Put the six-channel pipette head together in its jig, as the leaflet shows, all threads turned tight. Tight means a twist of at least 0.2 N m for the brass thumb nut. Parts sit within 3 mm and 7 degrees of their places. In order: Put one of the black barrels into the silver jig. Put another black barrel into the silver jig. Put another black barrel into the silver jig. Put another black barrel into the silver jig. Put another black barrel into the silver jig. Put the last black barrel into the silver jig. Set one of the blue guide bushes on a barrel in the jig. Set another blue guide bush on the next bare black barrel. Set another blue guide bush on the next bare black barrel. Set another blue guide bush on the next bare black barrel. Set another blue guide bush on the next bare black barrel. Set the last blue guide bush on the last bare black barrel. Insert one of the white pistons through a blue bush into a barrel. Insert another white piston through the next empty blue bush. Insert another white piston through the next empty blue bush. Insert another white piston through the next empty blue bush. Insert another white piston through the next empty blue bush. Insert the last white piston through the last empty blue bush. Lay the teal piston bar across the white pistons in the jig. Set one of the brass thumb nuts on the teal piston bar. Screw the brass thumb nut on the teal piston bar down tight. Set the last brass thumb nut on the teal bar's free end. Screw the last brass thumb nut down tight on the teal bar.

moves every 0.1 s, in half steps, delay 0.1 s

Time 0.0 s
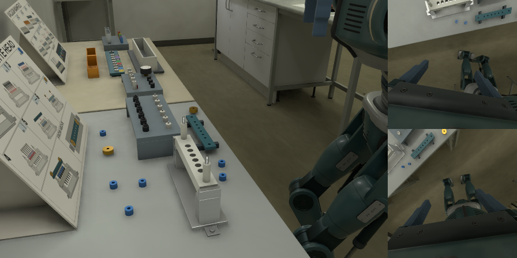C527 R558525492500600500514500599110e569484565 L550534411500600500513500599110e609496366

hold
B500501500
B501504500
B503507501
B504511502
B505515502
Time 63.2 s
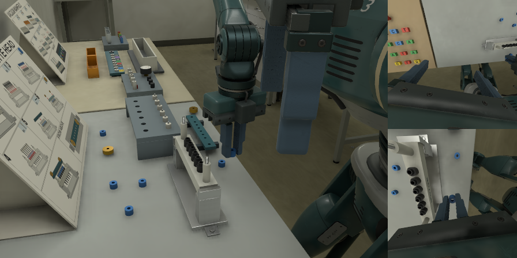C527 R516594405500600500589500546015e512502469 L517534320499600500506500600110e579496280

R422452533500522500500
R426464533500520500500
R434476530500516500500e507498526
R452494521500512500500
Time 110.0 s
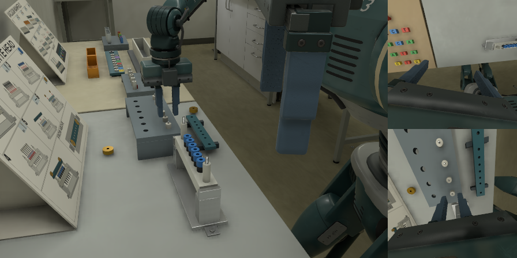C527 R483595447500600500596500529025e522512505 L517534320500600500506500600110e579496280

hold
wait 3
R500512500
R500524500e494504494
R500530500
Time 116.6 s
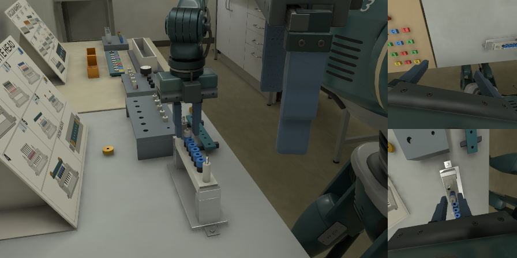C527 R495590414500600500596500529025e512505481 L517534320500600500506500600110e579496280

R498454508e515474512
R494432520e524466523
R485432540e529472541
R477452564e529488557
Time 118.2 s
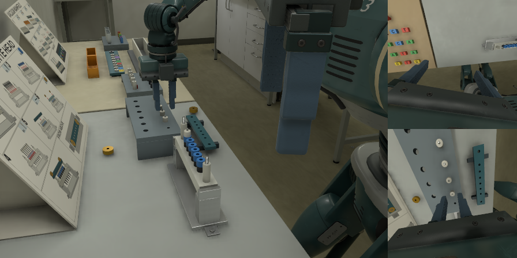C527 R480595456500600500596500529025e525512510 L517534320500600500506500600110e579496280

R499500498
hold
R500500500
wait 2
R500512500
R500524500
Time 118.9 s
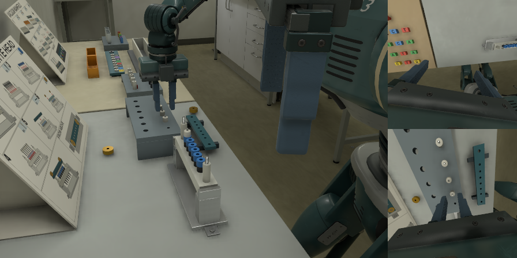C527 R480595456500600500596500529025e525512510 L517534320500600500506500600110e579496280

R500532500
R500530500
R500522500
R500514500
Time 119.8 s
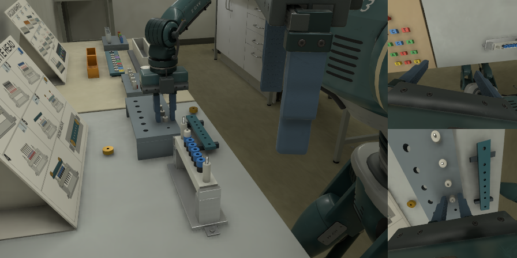C527 R480602456500600500596500529025e523516509 L517534320500600500506500600110e579496280

hold
hold
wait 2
R500490500
R500474500
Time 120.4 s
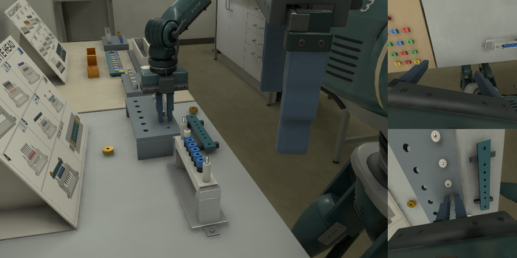C527 R480602456500600500596500529012e523516509 L517534320500600500506500600110e579496280

R500448500
R502426499
R505414485e515456498
R513416465
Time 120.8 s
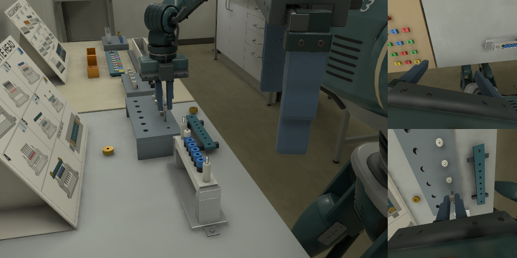C527 R480592456500600500596500529012e526512510 L517534320500600500506500600110e579496280

R520424442
R527438423
R533450410
R536460404e480464439
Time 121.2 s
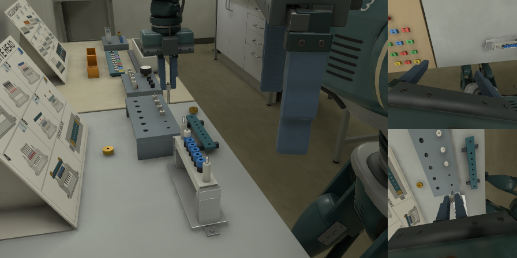C527 R484576445500600500596500529012e525503505 L517534320500600500506500600110e579496280

R535468399e480466432
R536474396e477472427
R534490405e478482429
R530512417
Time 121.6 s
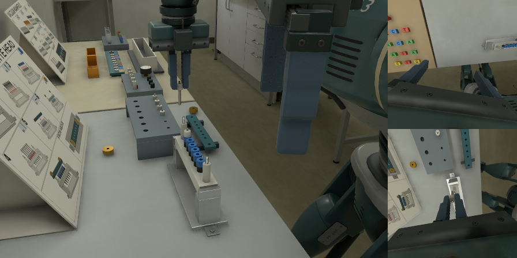C527 R492568423500600501596500529012e521496490 L517534320500600500506500600110e579496280

R522532438
R512546466
R504546488
R501528497
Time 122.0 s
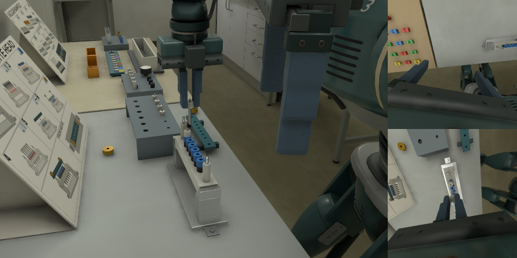C527 R497574410500600501596500529012e516497479 L517534320500600500506500600110e579496280

R498512501
hold
hold
hold
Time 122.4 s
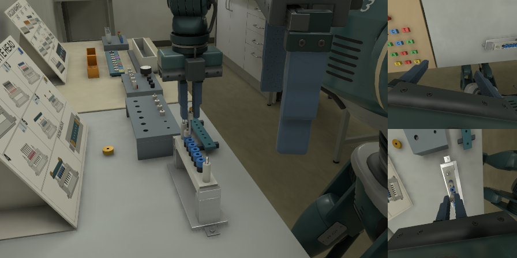C527 R497578409500600500596500529012e515499478 L517534320500600500506500600110e579496280

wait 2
R500506500
R500512500
R502514499
R500512500
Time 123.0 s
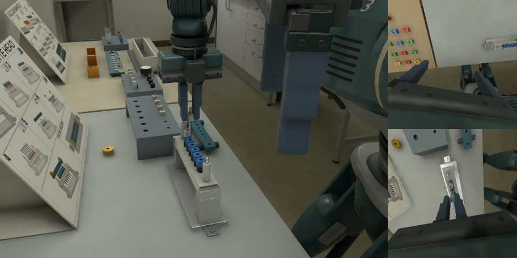C527 R497579410500600500596500529012e515499478 L517534320500600500506500600110e579496280

R500510500
R500510500
R500516500
R500522500
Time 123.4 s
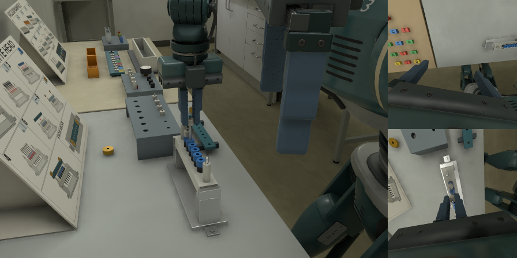C527 R497582409500600500596500529012e514500478 L517534320500600500506500600110e579496280

R500526500
R500526500
R500522500
R500518500
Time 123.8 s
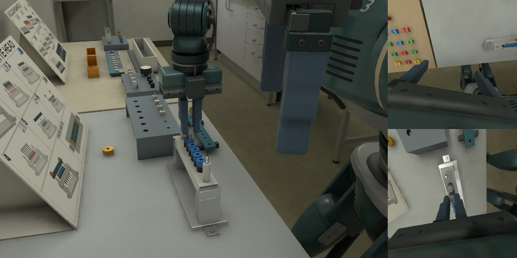C527 R497587409500600500596500529012e513503477 L517534320500600500506500600110e579496280

R498514501e498500494
R498510501
R500504500
hold
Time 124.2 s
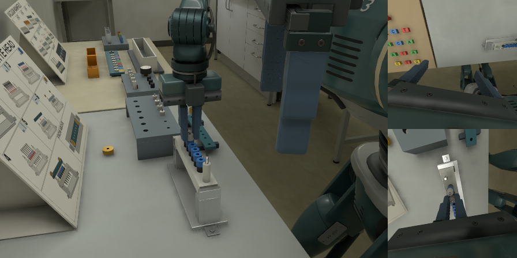C527 R497590410500600500596500529012e512503476 L517534320500600500506500600110e579496280

hold
R500502500500500500513
hold
hold
hold
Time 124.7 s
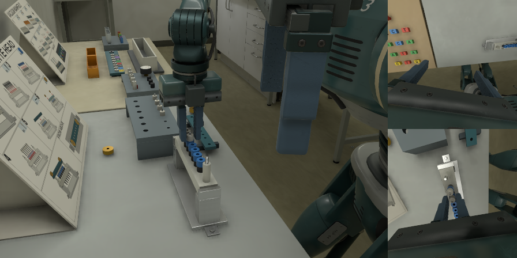C527 R497590410500600500596500529023e512503476 L517534320500600500506500600110e579496280

R500490500
R500474500
R496454509
R492436524
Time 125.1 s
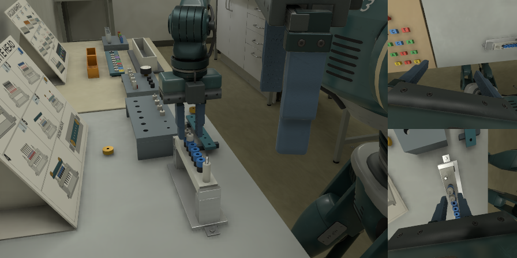C527 R497588410500600500596500529025e513502477 L517534320500600500506500600110e579496280

R484434546
R478450569
R471476588
R467496597e529508572
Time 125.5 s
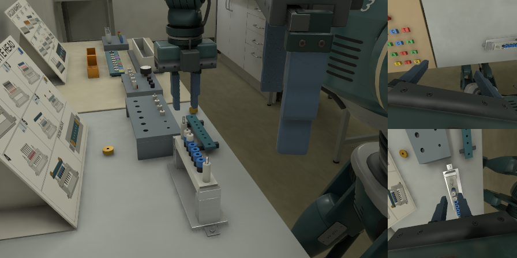C527 R494575419500600500596500529025e518498487 L517534320500600500506500600110e579496280

R465510601e529514567
R464518599e528522563
R465528598e526528559
R466532595e523530552
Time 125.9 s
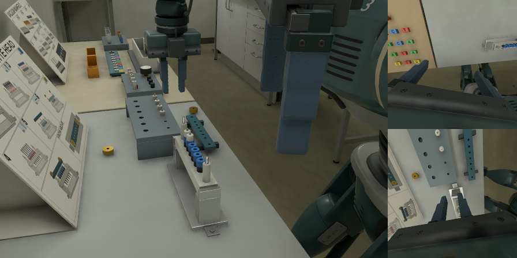C527 R486576440500600500596500529025e524501502 L517534320499600500506500600110e579496280

R469538589e521530544
R472548582e515532535
R477554564
R487556539
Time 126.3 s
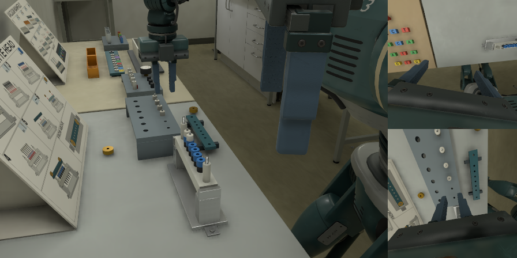C527 R479585459500600500596500529025e529508512 L517534320499600500506500600110e579496280

R493546519
R496526505
R498512501
hold
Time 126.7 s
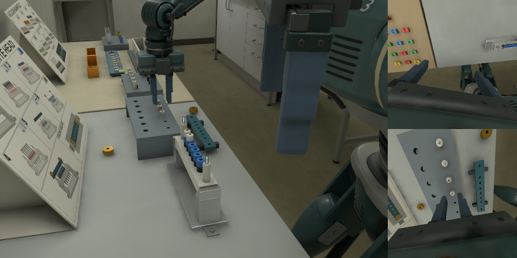C527 R477594465500600500596500529025e528513514 L517534320500600500506500600110e579496280

hold
hold
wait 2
R500512500
R500524500
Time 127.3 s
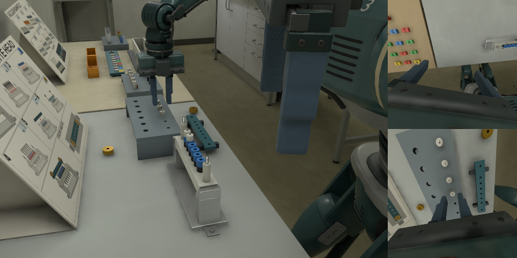C527 R477595465500600500596500529025e528513514 L517534320500600500506500600110e579496280

R500530500
R500528500
R500522500
R500512500
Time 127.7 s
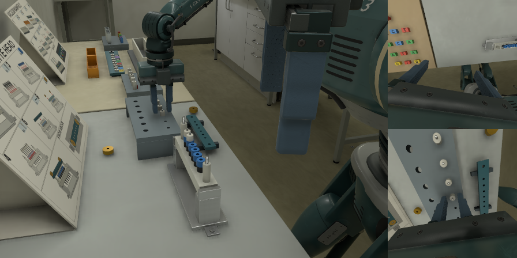C527 R477601465500600500596500529025e527516513 L517534320500600500506500600110e579496280

R500506500
hold
hold
hold
R500498500500502500474
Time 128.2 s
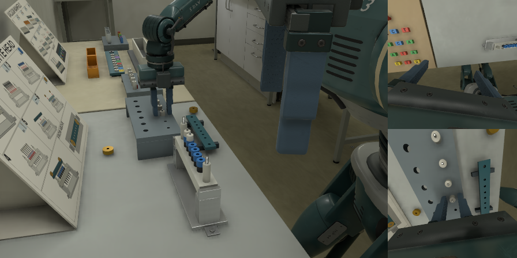C527 R477602465500600500596500529025e526517513 L517534320500600500506500600110e579496280

hold
R500500500500500500500
hold
hold
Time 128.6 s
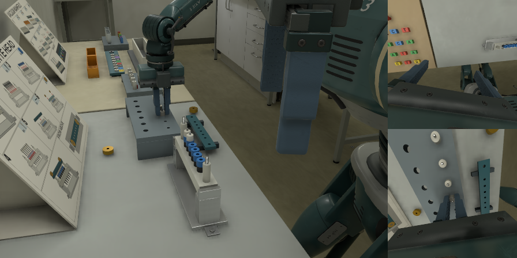C527 R477602465500600500596500528012e526517513 L517534320500600500506500600110e579496280

hold
R500492500
R500478500
R500456500e510474501
R502434499
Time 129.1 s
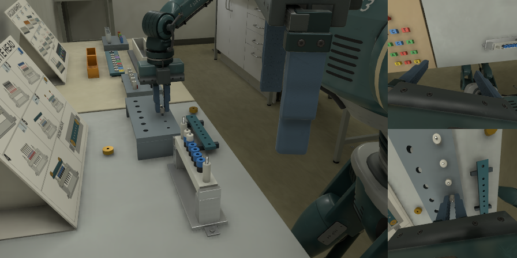C527 R477599465500600500596500528012e527516514 L517534320500600500506500600110e579496280

R503418493
R506414484
R510422467
R518432446
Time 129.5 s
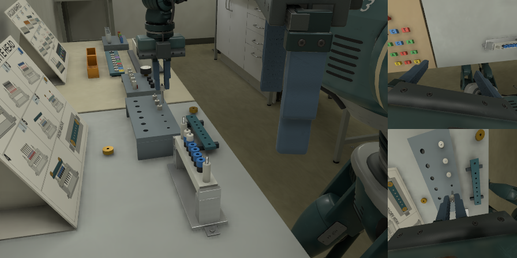C527 R478582463499600500596501528012e530509514 L517534320500600500506500600110e579496280

R524446430e488464467
R528460418e483464459
R532474409e478470450
R533484403e473476443
